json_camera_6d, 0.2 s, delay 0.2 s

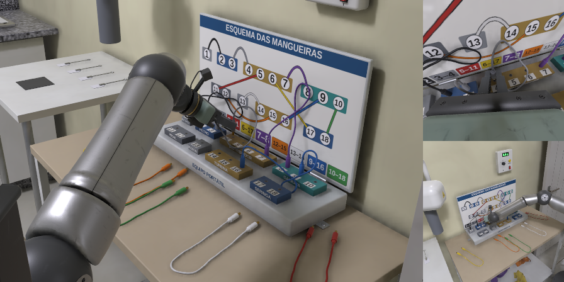R 50 -46 1331, 76 37 53, 39 39 -83, 11. Base. Camera 639, 1 -90 -43
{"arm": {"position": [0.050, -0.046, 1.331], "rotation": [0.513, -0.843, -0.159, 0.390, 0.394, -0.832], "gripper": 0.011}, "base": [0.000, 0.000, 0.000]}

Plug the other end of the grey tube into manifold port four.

{"arm": {"position": [0.050, -0.032, 1.337], "rotation": [0.514, -0.843, -0.158, 0.391, 0.395, -0.832], "gripper": 0.000}, "base": [0.000, 0.000, 0.000]}
